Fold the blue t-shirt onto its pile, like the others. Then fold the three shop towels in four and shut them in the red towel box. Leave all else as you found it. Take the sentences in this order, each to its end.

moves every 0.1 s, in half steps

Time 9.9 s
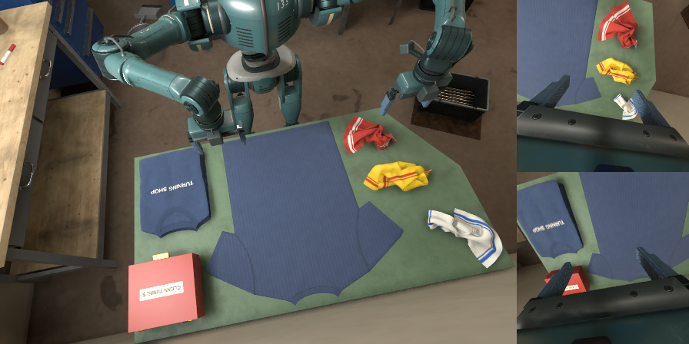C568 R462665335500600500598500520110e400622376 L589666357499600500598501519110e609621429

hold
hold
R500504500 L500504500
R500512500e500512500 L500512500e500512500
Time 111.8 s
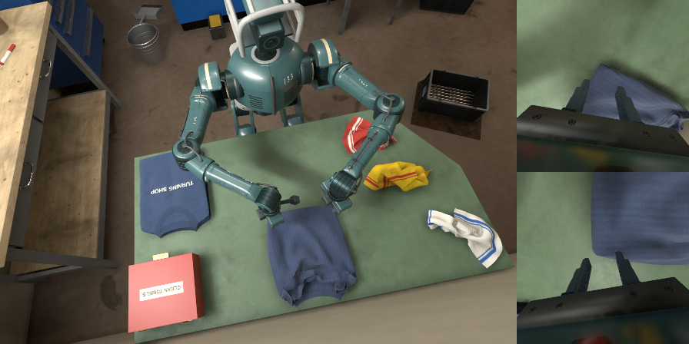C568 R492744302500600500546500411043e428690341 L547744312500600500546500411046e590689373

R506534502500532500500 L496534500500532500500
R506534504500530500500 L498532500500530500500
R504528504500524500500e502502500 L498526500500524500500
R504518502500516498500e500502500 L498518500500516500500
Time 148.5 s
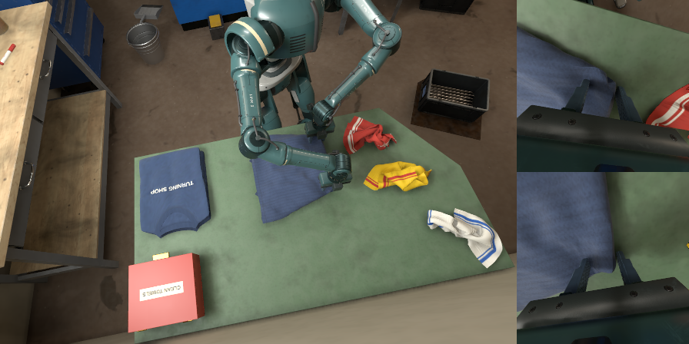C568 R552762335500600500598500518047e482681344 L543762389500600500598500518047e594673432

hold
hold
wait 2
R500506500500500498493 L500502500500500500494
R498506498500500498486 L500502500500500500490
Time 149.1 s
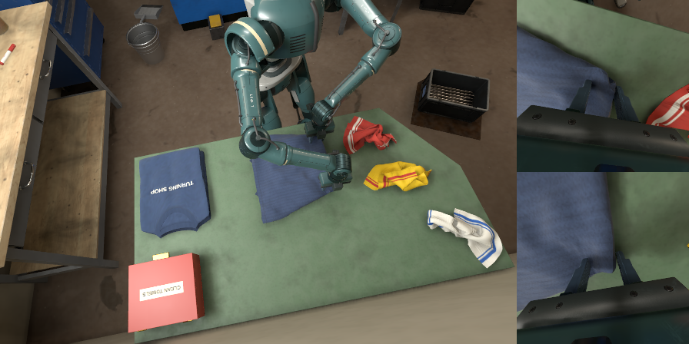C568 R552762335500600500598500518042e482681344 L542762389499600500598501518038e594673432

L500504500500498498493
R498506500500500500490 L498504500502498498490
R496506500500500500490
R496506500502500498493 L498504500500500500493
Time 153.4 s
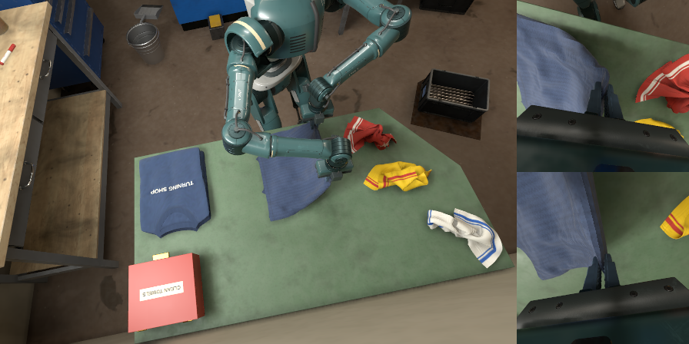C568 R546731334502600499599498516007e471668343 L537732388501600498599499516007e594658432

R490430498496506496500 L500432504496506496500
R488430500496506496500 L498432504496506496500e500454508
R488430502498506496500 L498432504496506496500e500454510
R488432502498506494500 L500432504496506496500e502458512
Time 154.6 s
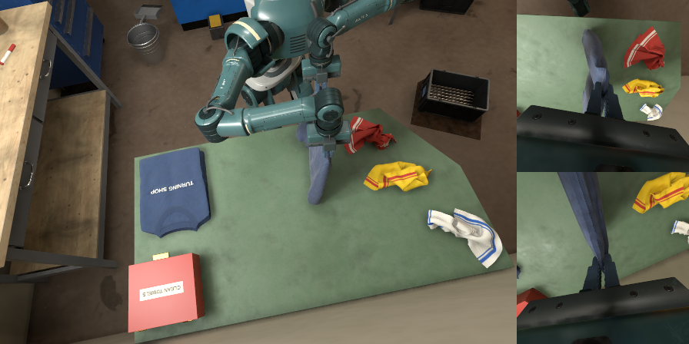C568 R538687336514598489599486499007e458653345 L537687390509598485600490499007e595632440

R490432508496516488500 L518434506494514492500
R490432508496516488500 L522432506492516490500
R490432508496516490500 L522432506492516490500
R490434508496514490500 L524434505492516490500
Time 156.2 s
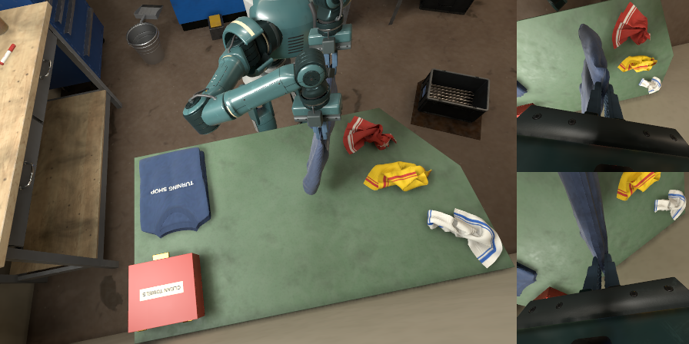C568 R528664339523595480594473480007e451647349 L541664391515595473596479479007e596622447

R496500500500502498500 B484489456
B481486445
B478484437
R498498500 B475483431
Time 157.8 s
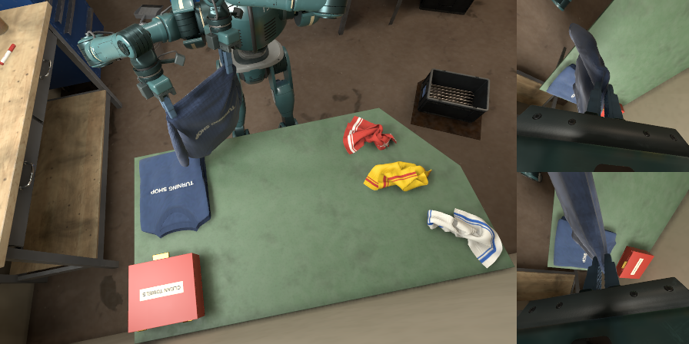C568 R424664362509595471569473433007e362647413 L463664399498595469570479431007e537622417

hold
hold
R500500500
hold
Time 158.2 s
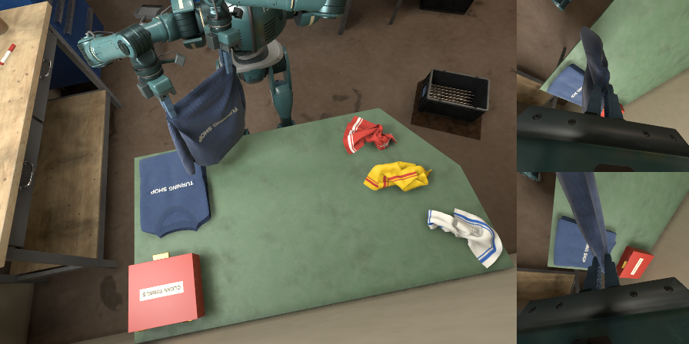C568 R423664362509595471569473433007e362647413 L462664400498595469570479431007e537622417

hold
hold
R504500506500504500500 L510500500500504498500
R512502512502508498500 L522502502502508496500
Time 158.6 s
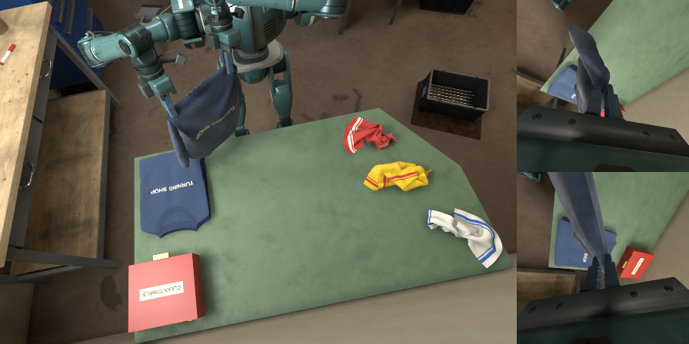C568 R424664363508595471567473431007e362647413 L464664400499595469568478430007e538622417

R520502520502514498500 L536504503504512494500
R527504525504518498500 L546504503504516492500
R529504529504518498500 L550504503504518490500
R529504529504518498500 L550504503504518490500
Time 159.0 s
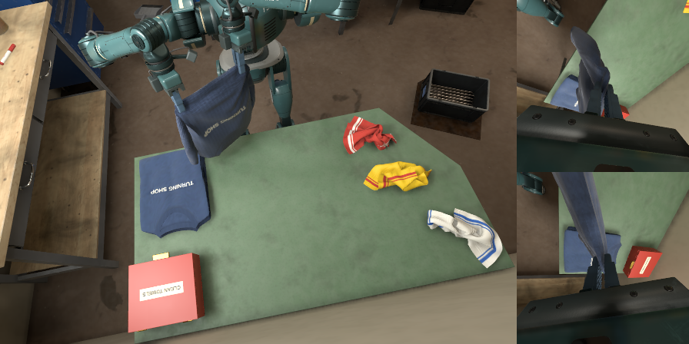C568 R430665368506596472558474423007e364645411 L474665400501596472558476422007e546624416

R531504531504518496500 L550504501504518490500
R533504533504518496500 L550506501504518490500e542506507
R533504531504520496500 L552506503504518490500e544496517
R533506533504520496500 L550504503504518492500e545490523
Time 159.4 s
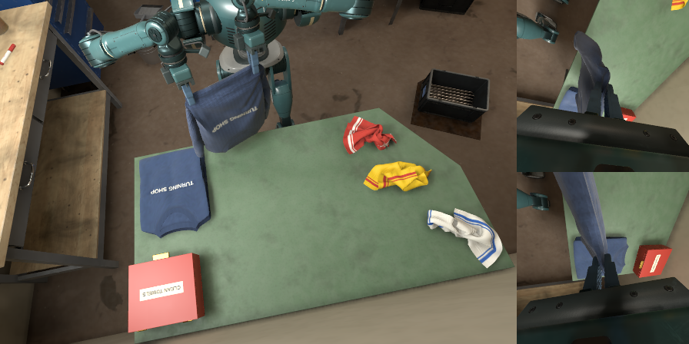C568 R437666376505596474545475414007e367643409 L485667401504596474545475414007e555625418

R535506533502520496500 L550504501504518492500e544498519
R535504533502518496500 L548504499502518494500
R537504535502518494500 L548506499502520494500
R539504535500520494500 L548506499502520494500
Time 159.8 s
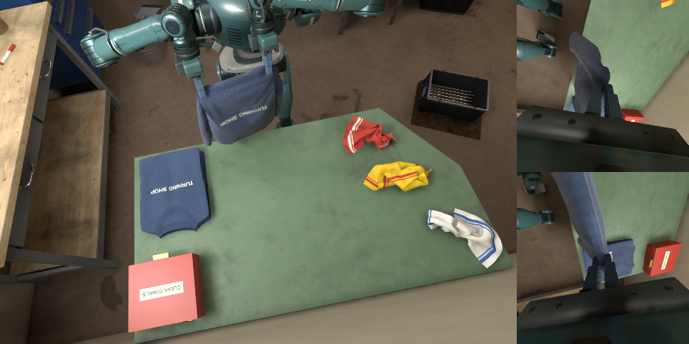C568 R443667382504597475533475409007e371640406 L494668400504597474532474409007e565627422

R537506537500520494500 L548506501502520494500
R537506535502520494500e522478492 L548504501502518494500
R531504527502516496500 L538504499500514496500
R520502520500510498500 L524502499500510498500
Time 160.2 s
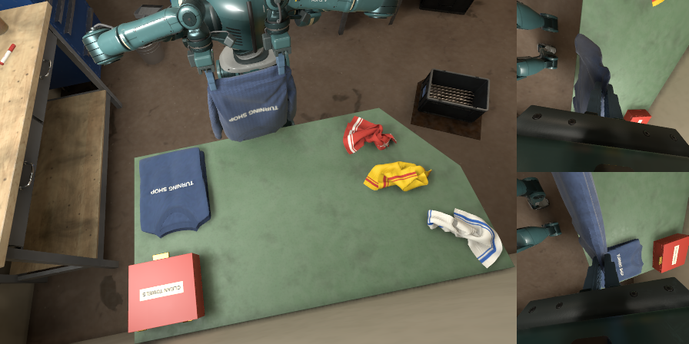C568 R452668390504597474518474405007e377636404 L505669400504597474518474405007e574631425

R510502510500504498500 L512500500
R502500504 L502500500500502498500
hold
hold
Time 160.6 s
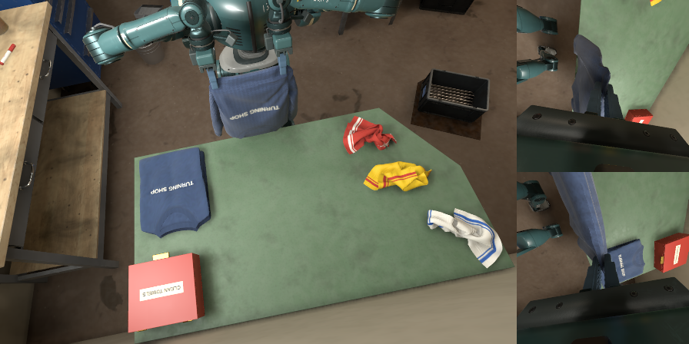C568 R452669391504596474517474405007e377635404 L506669400505597474516474405007e576632425

hold
hold
R500498498
R502498498
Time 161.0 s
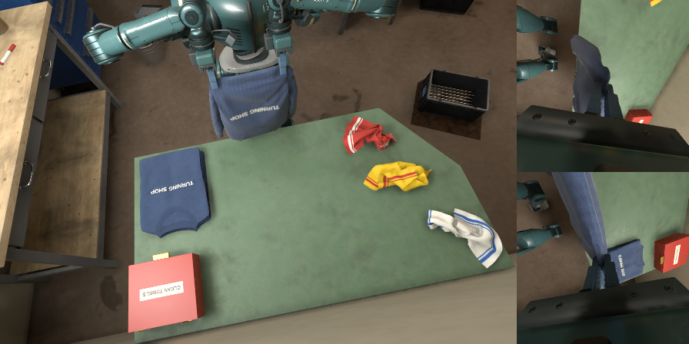C568 R452668391504597474517474405007e377635404 L506669400505597474517474405007e576632425

hold
hold
hold
hold
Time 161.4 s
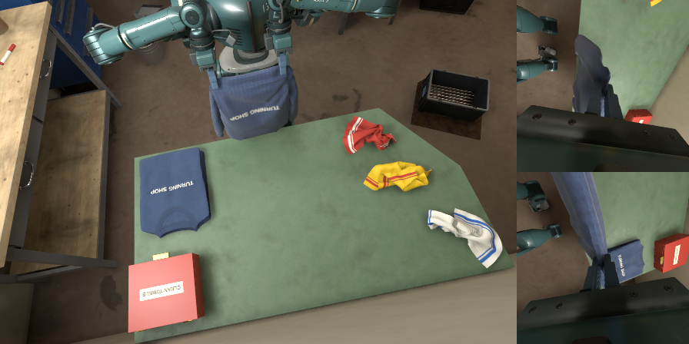C568 R452668391504597474517474405007e378635403 L506669400505597474517474405007e576632425

hold
hold
hold
hold
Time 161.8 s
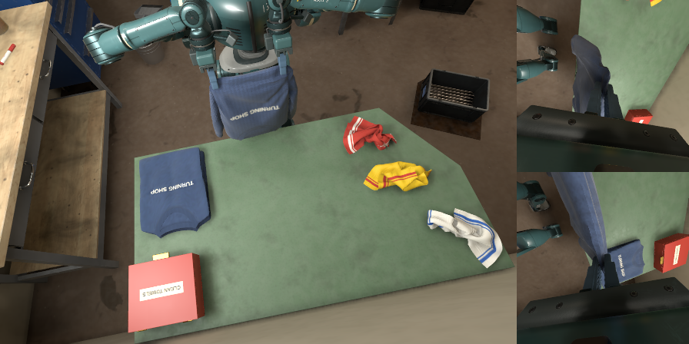C568 R452668391504597474517474405007e378635403 L506669400505597474517474405007e576632425

hold
hold
hold
hold
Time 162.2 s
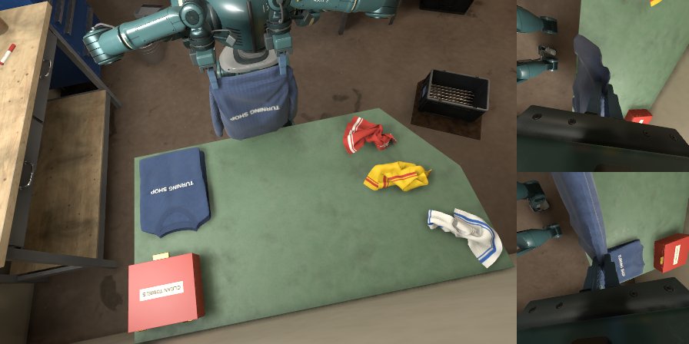C568 R452668391504597474517474405007e378635403 L506669400505597474517474405007e576632425

hold
hold
hold
hold
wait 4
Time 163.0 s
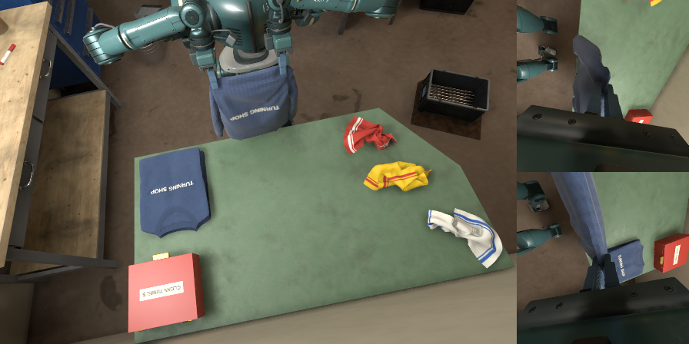C568 R452668391504596474517474405007e378635403 L506669400505597474517474405007e576632425

R496506512502500500500 L498506512502500500500
R495512528504500500500 L497514526504500500500
R493522542506500500500 L493522540506500502500
R493532550508502500500 L493532550508500502500
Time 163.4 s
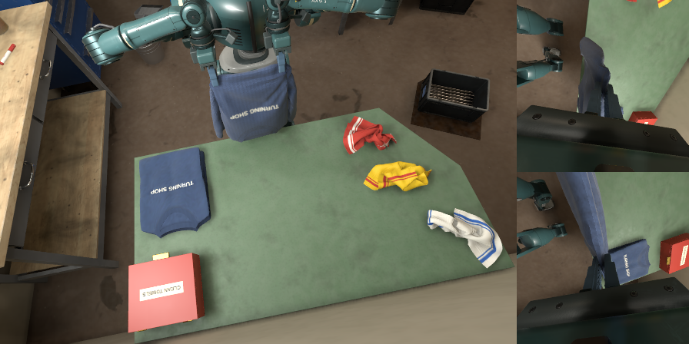C568 R451672398504597477517477404007e376636404 L505673407504597478517477404007e576632425

R493538544508502502500 L493538544508500502500e504506500
R495542532508500502500 L495542532508500502500
R496548518510500502500 L496546518510502502500
R498552506512500502500e496520494 L498552508510502502500
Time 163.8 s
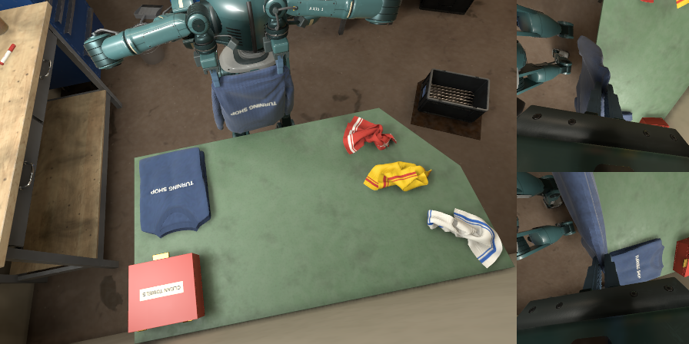C568 R450681404503598483517483403007e375640403 L504681413503599483517483403007e576635424

R500556500512500502500 L500556500510500502500
R500558498510500502500 L502558498510500502500
R500554494 L502552496508500502500
R502544488504500500500 L502544488506500502500
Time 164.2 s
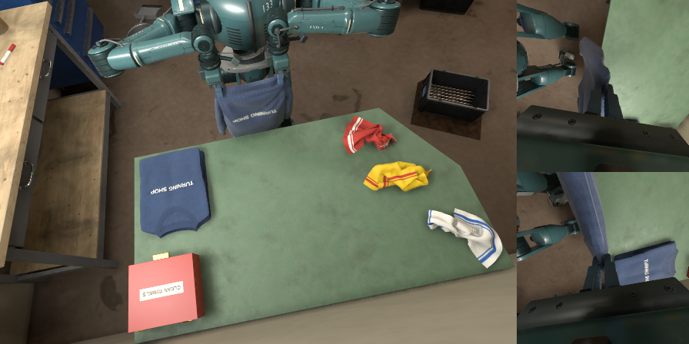C568 R450694403502600490517490402007e375645402 L504695412502600490517490402007e578643422

R503536476 L503536474
R507532460 L507532460
R509532450 L509530452
R509530444 L509528446
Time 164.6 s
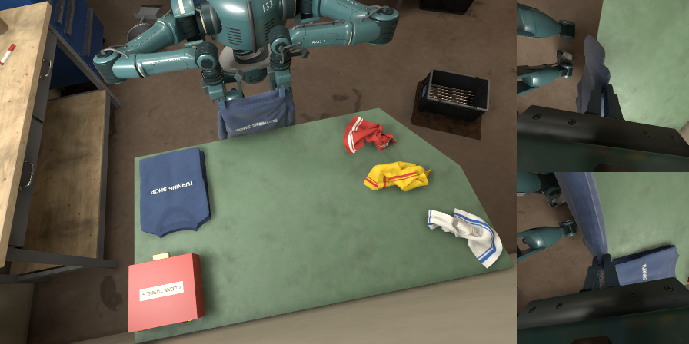C568 R452701395502600491518491402007e376650400 L505702405501600491517491402007e579649420

R509530444e514512490 L509528446
R509530448e516510490 L507530448
R509534454e514514490 L507532452
R507536458 L507534456
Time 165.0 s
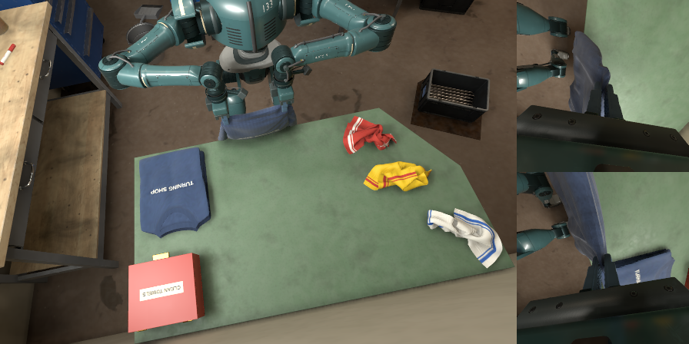C568 R454709382502600491517491402007e378654397 L507710392502600491517491402007e578654419

R505536460 L507536460
R505538460500500502500 L507536460e494514494
R507538460 L507536460
R507538460 L507536460
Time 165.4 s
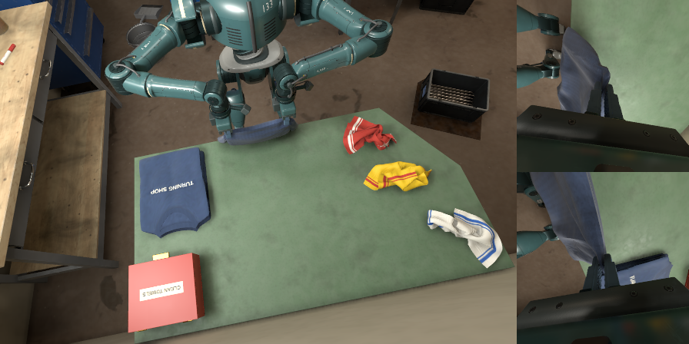C568 R455717373501600492518492402007e381658395 L509718383502600491517491402007e577658418

R507540460 L505538460
R507540462 L505538460
R507540462 L507540462
R507540462 L507540462
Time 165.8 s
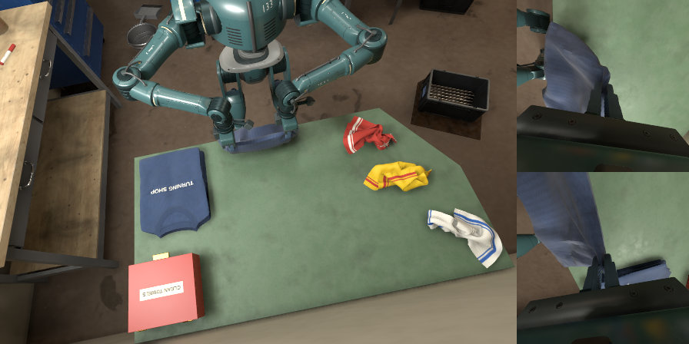C568 R457726365501600492517492402007e385662392 L511727374502600491517491402007e575663416

R505540462 L505540462
R505540462 L505538460
R507538460 L507538460
R507540462 L507538460500500502500
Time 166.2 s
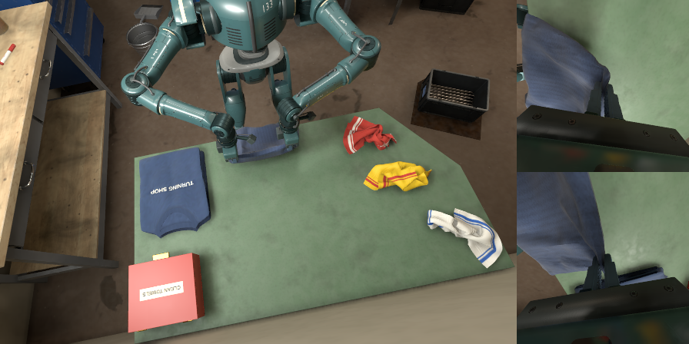C568 R459735356501600492517491402007e389667390 L512736365502600491517491402007e571668414

R507540462 L507540462e484516492
R505540464 L505540462
R505540462 L505538460
R505540462 L505538460
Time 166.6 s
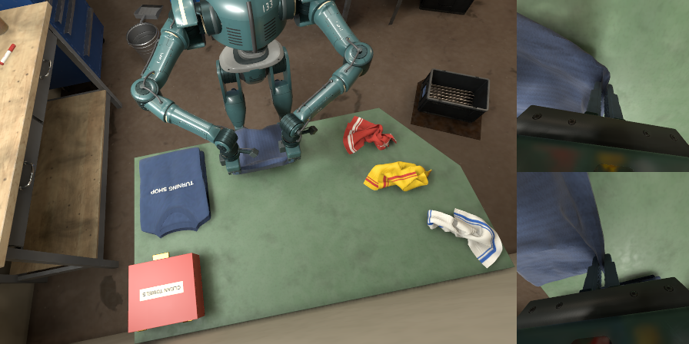C568 R460744347502600492517491402007e395671388 L514745357501600491517491402007e567672412

R507540462 L507540462
R507540464 L507540462
R507540464 L505540462
R505540464 L505538462
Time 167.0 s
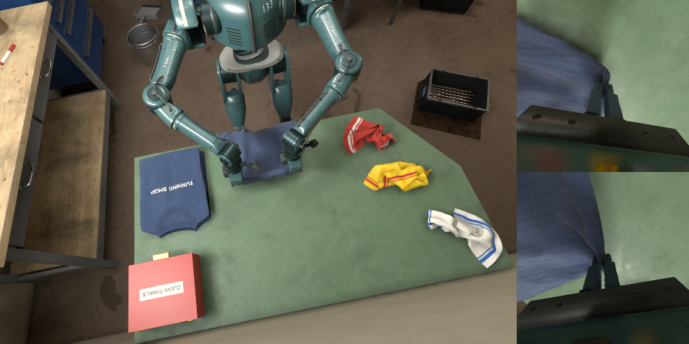C568 R462753339502600491517491402007e402677387 L515754348501600491517491402007e560678410

R505532472 L503530470
R504520482 L502522480
R502510492 L502510492
L502502498
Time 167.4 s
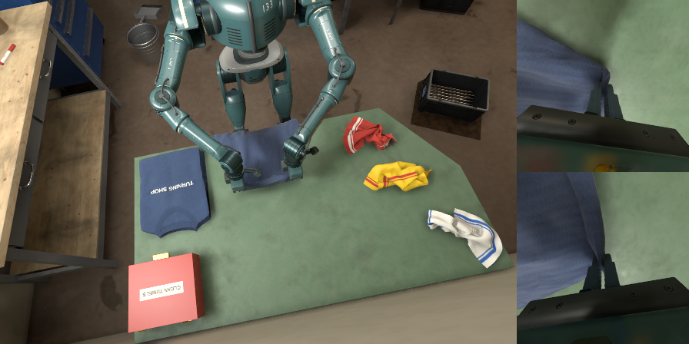C568 R462757335502600491517491402007e406680386 L516758345502600491517491402007e555681409

hold
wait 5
R500500498
hold
R500500500
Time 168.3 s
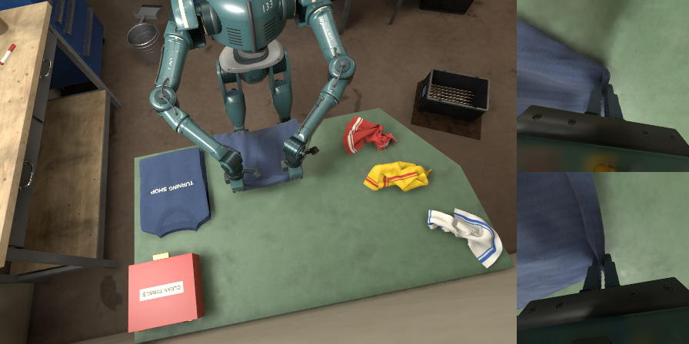C568 R462757335502600491517491402007e406680386 L516758345502600491517491402007e555681409

hold
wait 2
R500504500500500502497 L500504500500500500497
R500508498500500502510 L500508498500500500510
R500512498500500500504 L500512498502500500503
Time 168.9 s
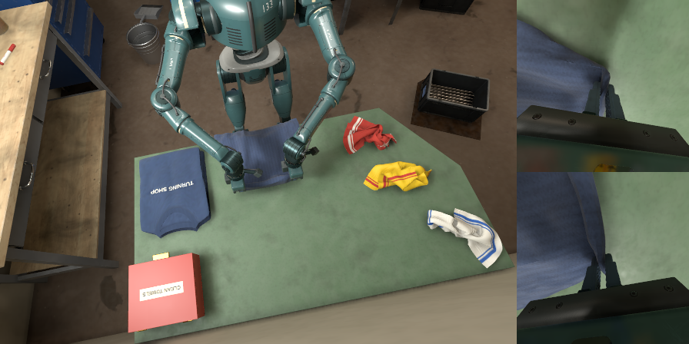C568 R462758335501600491518491402013e407680386 L516759345502600491517491402015e555682409

R500512498500500500512 L500512496502500500511
R502508496 L498508496
R502504494502500500520 L500502494498500500521
R502502494 L502500494
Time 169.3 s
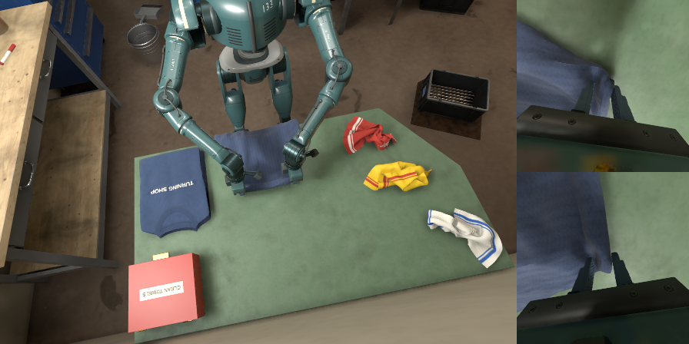C568 R462759334501600492518492402034e408681386 L516760344502600491517491402034e553683409

R502498496500500500511 L502498494500500500511
R500492498502496500500 L500494496502496502500
R500482500504490500503 L500482500504490502503
R500456500508484502500 L500454502508484502500
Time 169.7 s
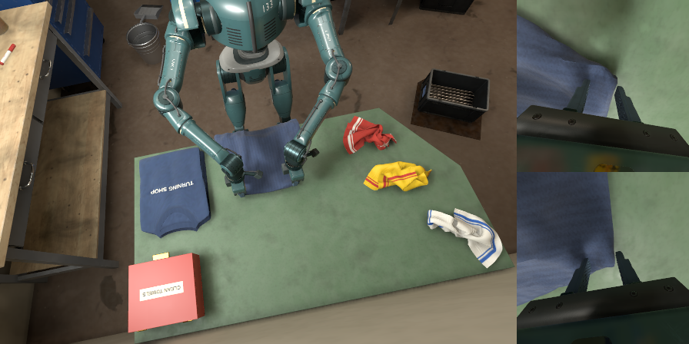C568 R462756334501600494523494403044e409681386 L516757343501600494523494403044e552682409

R500430502510480504500 L500430502510480502500e500460492
R500426502508476502500 L500428504508476502500
R498438504506472502500 L500438504506472502500
R498448506504468502500 L500448508504466502500
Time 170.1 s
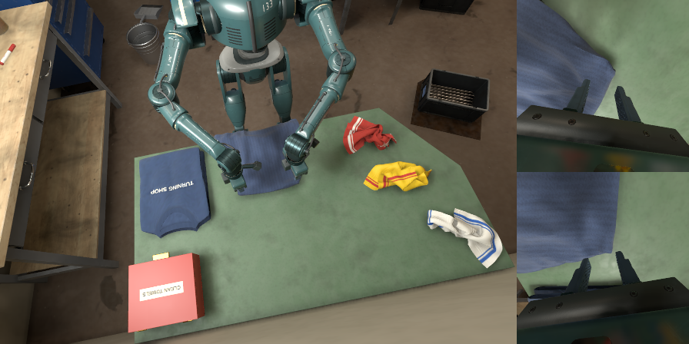C568 R462743334500600499539499408044e408673385 L516744344500600499538499408044e553675408

R498454510502464500500 L500452512502464500503
R496456516500462500500 L500456518502464500500
R492456522500464500500 L499456524500464500500
R493456526500464500500 L501458530500464500500e532472509
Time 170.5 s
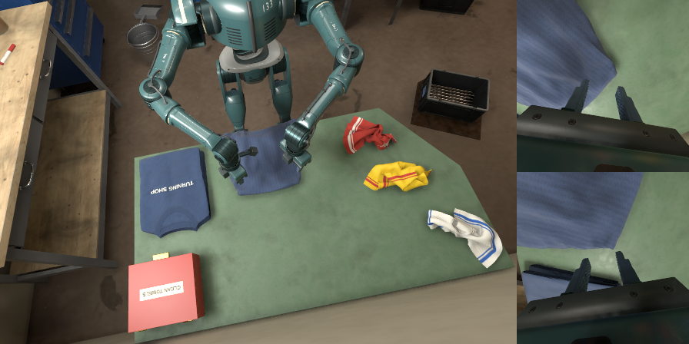C568 R461733338500600499563500422044e404668386 L516734347500600500562500422047e558670409

R491460532500464500500 L501460536500464500500e532468509
R489462538502464500500e466474509 L499462542500464500500e534474511
R487462542502464500500 L499462546500464500500e534484515
R487464548500464500500 L501464552500462500500
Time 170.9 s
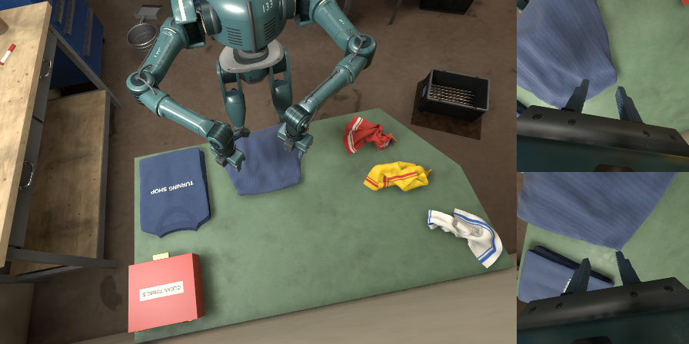C568 R459724346500600500582500443044e396663388 L515724356500600499581500442047e566664411

R485466554500464500500 L499468558502462500500
R483468558500464500500 L499470562502464500500
R481470560502464500500 L499470564500464500500e534480521
R479476566502464502500 L500474572500464500500e535478523
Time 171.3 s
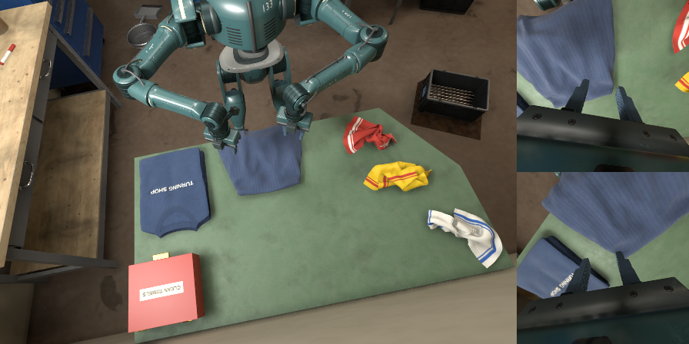C568 R455717359500600500595500468044e387659391 L515717370500600499594500467047e574660416

R480478570500464500500 L498478576500462500500e533482523
R480480576500464500500 L498482580502462500500e531486523
R478482581502464500500 L498484584502464500500
R476486585502464500500 L500488590500464500500
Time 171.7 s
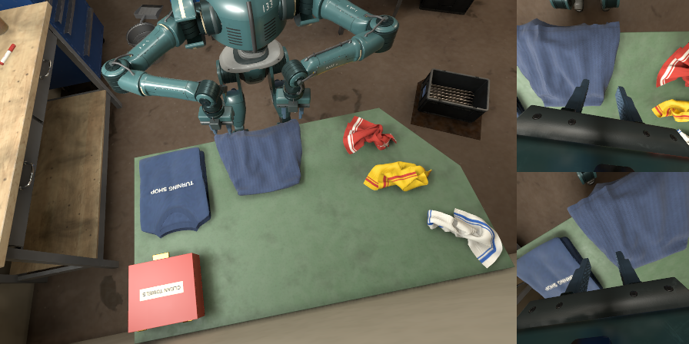C568 R450713376500600499600500495044e378658397 L515713387500600500600500494047e581657421

R476490585500466500500 L500492588500464500500
R480496568500474502500 L498496572502472500500
R485500548502482502500 L497498550502480500500
R495500524502490500500 L501500526
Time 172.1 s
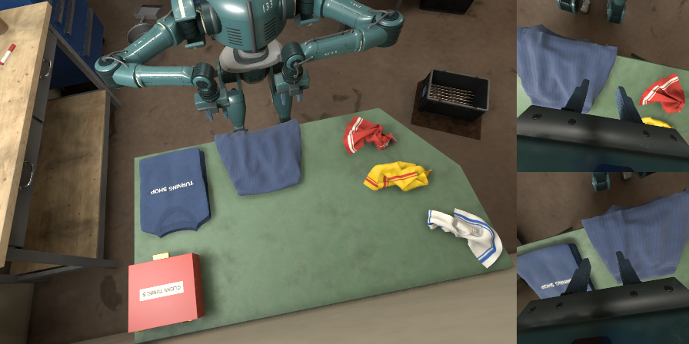C568 R445712392500600499599500517044e371658402 L514712404500600500599500517047e586656425

hold
hold
L498500498500500500500
hold
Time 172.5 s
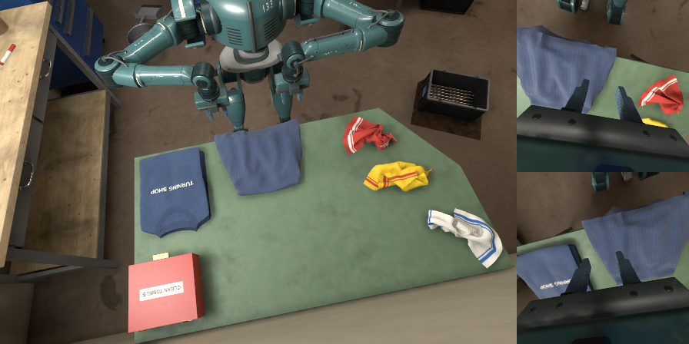C568 R446711392500600500598500517044e371658402 L514712404500600500599500517047e586656425

hold
B493498500
B480495500
B465492500
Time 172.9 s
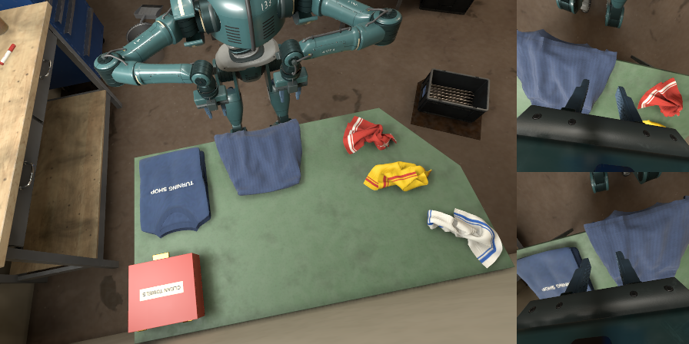C568 R444712397500600500598500517044e370658405 L512712409500600500599500517047e584656429

R496498506 L498498506 B454490499
B446488499
B443487499
B444487499
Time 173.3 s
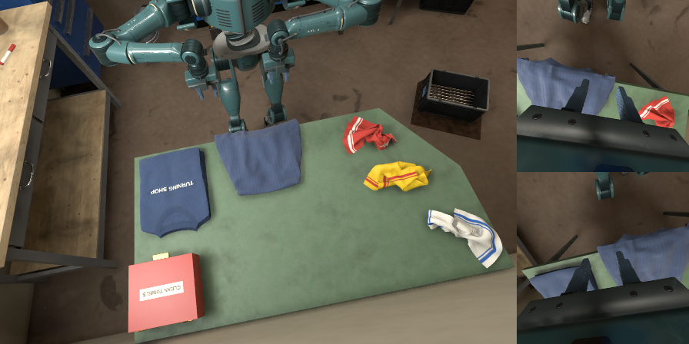C568 R433712420500600500599500517044e360658427 L502712432500600500599500517047e575656450

B449488499
B457490499
B469493499
B483496500
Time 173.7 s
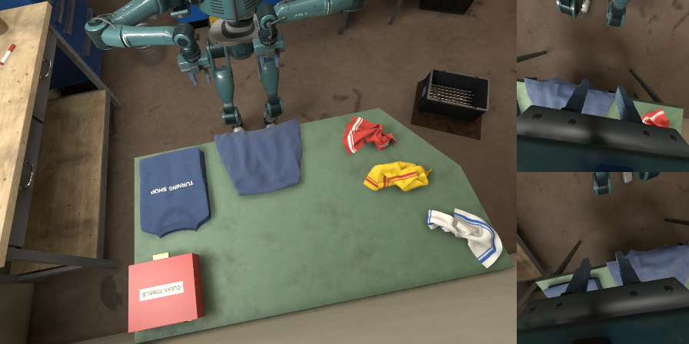C568 R426711437500600499599500517044e352658446 L495711448501600499599500516047e567656468

hold
hold
hold
hold
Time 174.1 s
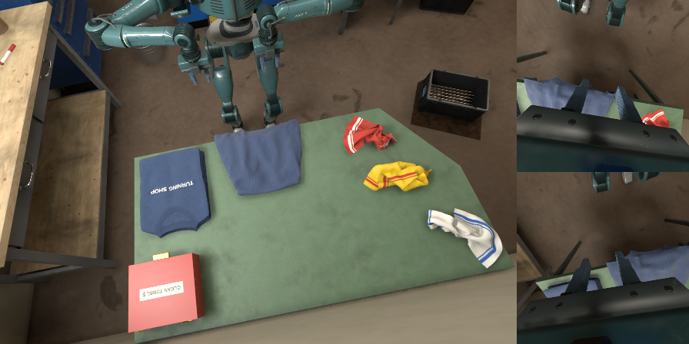C568 R426712436500600500599500517044e352658447 L495712448500600500599500516047e567656469

hold
hold
hold
L504506498496504498500
L510512496490510494500
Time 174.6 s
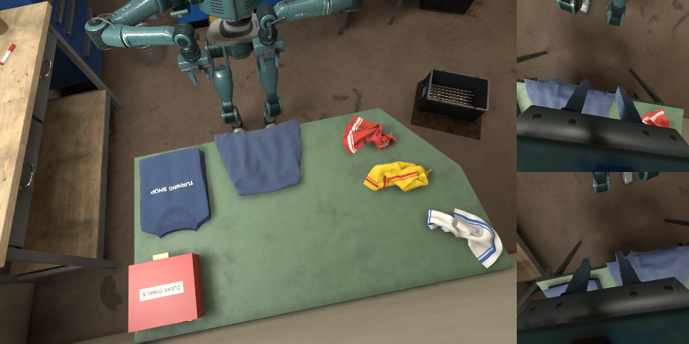C568 R426712436500600500599500517044e352658447 L495712448501600498599499515047e567656469

L516520494486518490500
L520528490482522486500
L520530488478524486500
L520528490478524486500
